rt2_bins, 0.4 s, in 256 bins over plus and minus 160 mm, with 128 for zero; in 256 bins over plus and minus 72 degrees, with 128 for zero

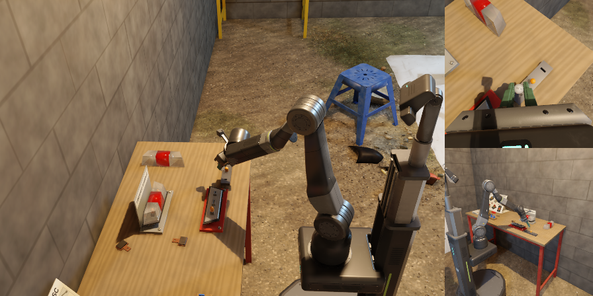R 486 -300 934, 36 -34 -87, -68 -74 1, 18. Base. Camera 310 1115 2165, 9 -78 -62, -100 -8 -6

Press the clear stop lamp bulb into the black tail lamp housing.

0 138 200 139 128 128 188 231 128 128 128
